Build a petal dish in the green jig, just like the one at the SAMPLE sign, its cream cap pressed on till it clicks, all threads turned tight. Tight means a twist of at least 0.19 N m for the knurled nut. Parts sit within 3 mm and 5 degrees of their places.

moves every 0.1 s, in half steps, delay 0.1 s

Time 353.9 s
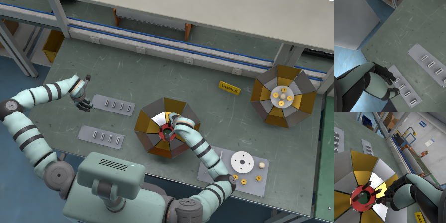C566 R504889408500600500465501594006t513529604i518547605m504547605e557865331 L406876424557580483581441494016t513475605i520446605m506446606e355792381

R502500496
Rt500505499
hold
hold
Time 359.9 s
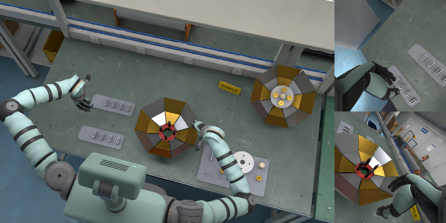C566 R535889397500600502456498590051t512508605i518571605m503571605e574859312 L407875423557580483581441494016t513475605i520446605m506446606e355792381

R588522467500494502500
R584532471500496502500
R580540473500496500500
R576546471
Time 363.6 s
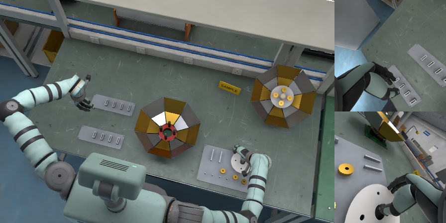C566 R585923380499600503450497586039t513514604i518565605m503565605e574863293 L407875423557580483581441494016t513475605i520446605m506446606e355792381

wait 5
R498496498
hold
hold
R498492500
R496486500
R486474502
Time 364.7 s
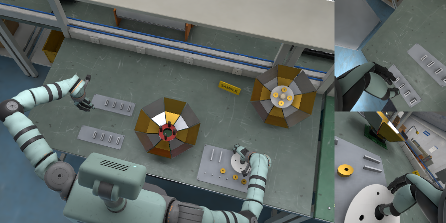C566 R584923380499600503450497586038t513514604i518564605m503564605e574863293 L407875423557580483581441494016t513475605i520446605m506446606e355792381

R472462508
R450450519
R432440527
R422436529
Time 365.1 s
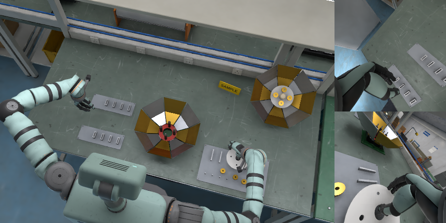C566 R576914383499600503450497586038t513514604i518564605m503564605e576861292 L407875423557580483581441494016t513475605i520446605m506446606e355792381

R420436529
R420438529
R420438529
R418442531e495498544
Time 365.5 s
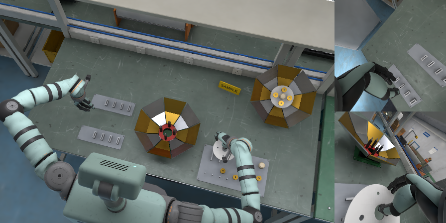C566 R558900390499600503450497586038t513514604i518564605m503564605e578858296 L407876423557580483581441494016t513475605i520446605m506446606e355792381

R416448531e489504552
R412458533e483506556
R408472533e475510562
R406484535e467516564
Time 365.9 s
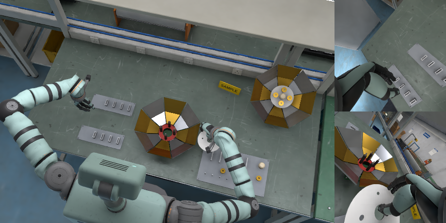C566 R539891398499600503450497586038t513514604i518564605m503564605e576858307 L407875423557580483581441494016t513475605i520446605m506446606e355792381

R404494535e459520565
R402496535e451518565
R402494535e445516565
R404496535
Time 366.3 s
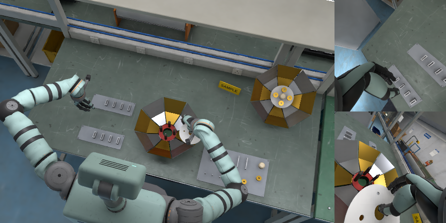C566 R518890407499600503450497586038t513514604i518564605m503564605e567861322 L406875423557580483581441494016t513475605i520446605m506446606e355792381

R406498535
R410500533
R422506529
R450522519
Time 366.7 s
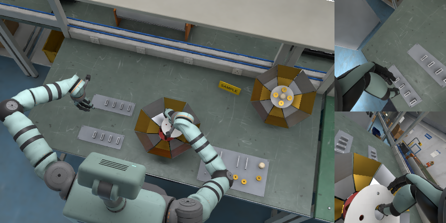C566 R497891415499600502450497586038t513514604i518564605m503564605e554864335 L406876423557580483581441494016t513475605i520446605m506446606e355792381

R476536506
R494534500
R502524498
R502510496
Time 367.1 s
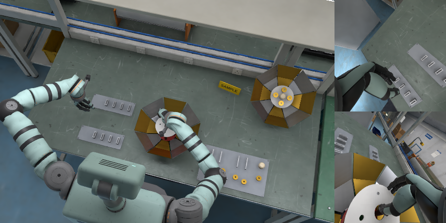C566 R492898417499600503450497586038t513514604i518564605m503564605e548866338 L406876423557580483581441494016t513475605i520446605m506446606e355792381

Rt499511498i499493499m501497500
hold
hold
hold
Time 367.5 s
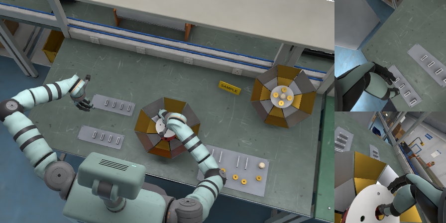C566 R492899417499600503450497586038t512514604i518564605m504565605e547867337 L406876423557580483581441494016t513475605i520446605m506446606e355792381

hold
R504498496t502511499m500496499
hold
hold
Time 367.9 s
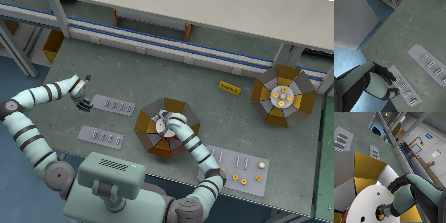C566 R492899417499600503450497586038t512514604i518564605m504565605e548867337 L406876423557580483581441494016t513475605i520446605m506446606e355792381

hold
R500500498500500496500
R500506498500502494500
R500508498
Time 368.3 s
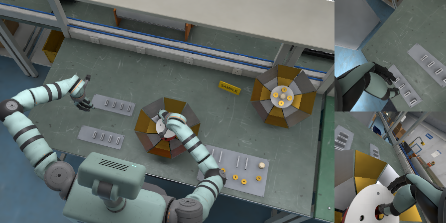C566 R492900417501600503450498586038t513514605i518564605m504565605e547867337 L406876423557580483581441494016t513475605i520446605m506446606e355792381

R502506498
R502504498
R502502498
hold
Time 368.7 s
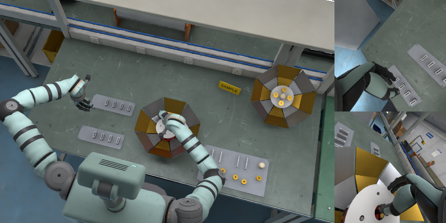C566 R492902417501600503450498587038t513514605i518564605m504565605e547867337 L406876423557580483581441494016t513475605i520446605m506446606e355792381

hold
hold
R500498498
R500502498
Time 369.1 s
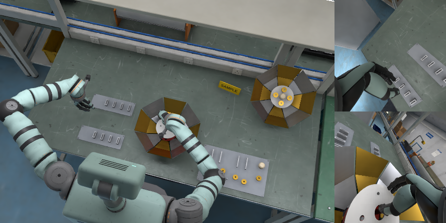C566 R492902417501600503450498587038t513514605i518564605m504565605e547867337 L406876423557580483581441494016t513475605i520446605m506446606e355792381

R502506496
R502510496
R502508498
R500504498
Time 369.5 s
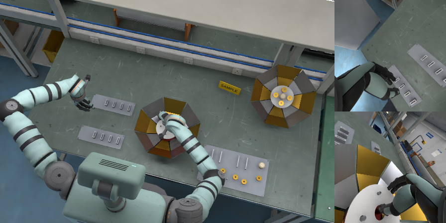C566 R492904417501600503450498587038t512514605i518564605m504565605e546868336 L406876423557580483581441494016t513475605i520446605m506446606e355792381

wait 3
Rt501506500i500496500m500498500
Rt501500500i500499500m500499500
Rt500499500i500501500m500501500
Rt500499500i500502500m500502500
Rt500498500i500503500m500503500
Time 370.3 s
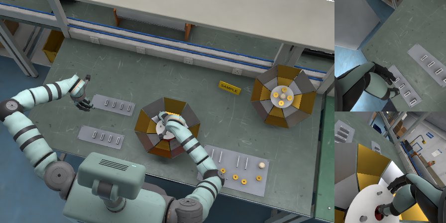C566 R492905417501600503450498587041t512512605i518565605m504565605e546868336 L406876423557580483581441494016t513475605i520446605m506446606e355792381

Rt500497500i500503500m500503500
Rt500496500i500504500m500504500
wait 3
R502492498
R502486498
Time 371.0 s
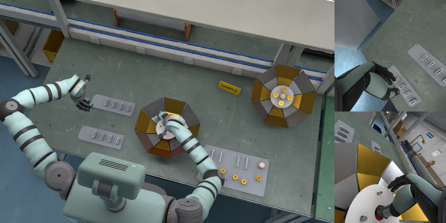C566 R492905417501600503450498587050t512508605i518570605m504570605e546868336 L406876423557580483581441494016t513475605i520446605m506446606e355792381

R502472498
R502454498
R500444496
R502442496
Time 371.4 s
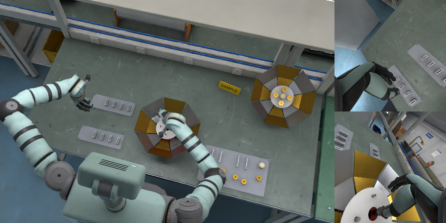C566 R492897417501600503450498587050t512508605i518570605m504570605e547866338 L406876423557580483581441494016t513475605i520446605m506446606e355792381

R502450498
R500466498
R500480498
R502490498
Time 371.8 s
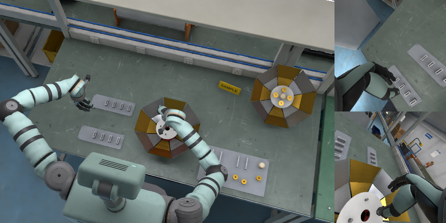C566 R492888417501600503450498587050t512508605i518570605m504570605e549863340 L406876423557580483581441494016t513475605i520446605m506446606e355792381

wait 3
Rt500498500i500503501m500501500
Rt500493500i501508501m500506500
Rt500487500i502515500m501513501
Rt501484498i502514498m501517500
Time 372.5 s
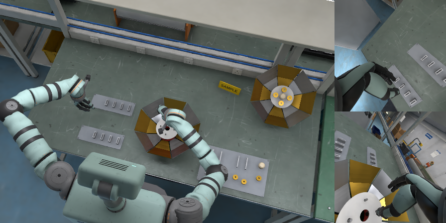C566 R492888417501600503450498587055t512506605i518574606m504572605e549862341 L406876423557580483581441494016t513475605i520446605m506446606e355792381

Rm501514499
Ri501504498m501508499
hold
hold
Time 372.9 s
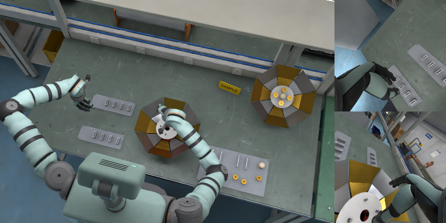C566 R492888417501600503450498587081t513491603i520585606m505589605e549862341 L406876423557580483581441494016t513475605i520446605m506446606e355792381

Ri500504499
hold
hold
hold
hold
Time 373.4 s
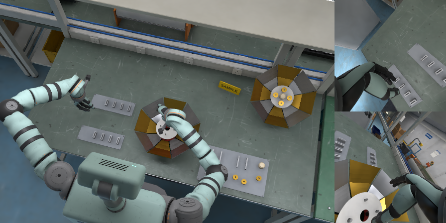C566 R492888417501600503450498587081t513490603i520589604m505590605e549862341 L406876423557580483581441494016t513475605i520446605m506446606e355792381

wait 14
R530496476500498500500t499510502i500497501m500496500
R559496453500494500500t499515502i500491501m500490500e547508453
R577498441500490500500t500517501i500488501m500488500
R585498433498488500500t500512500i500488500m500488500
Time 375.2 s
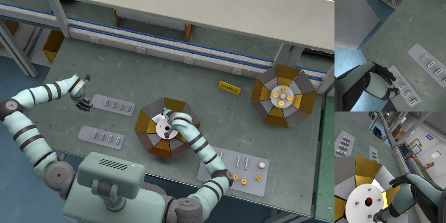C566 R500888411501600503448498585071t512500605i520583606m505584605e554863335 L406876424557580483581441494016t513475605i520446605m506446606e355792381

R587498431498488500500t500510500i500490500m500488500
R587498433498488500500t500507500i500489500m500488500
R587498435496488502500t500507500i500489500m500488500e557480421
R587500435496488502500t500505500i500491500m500495500e549478419
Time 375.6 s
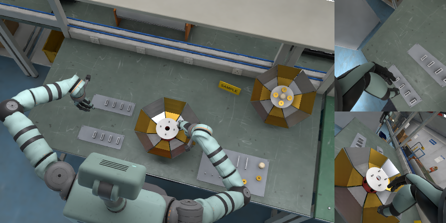C566 R520888396501600503440498580045t513512605i520569606m505569605e570861319 L406875423557580483581441494016t513475605i520446605m506446606e355792381

R583506435496488500500t500504500m500495500e541476419
R579512437498490500500t500499500i500499500m500499500
R575524441498492500500t500504499i500497499m500496499
R569534447498492500500t500501500i500499500m500498500
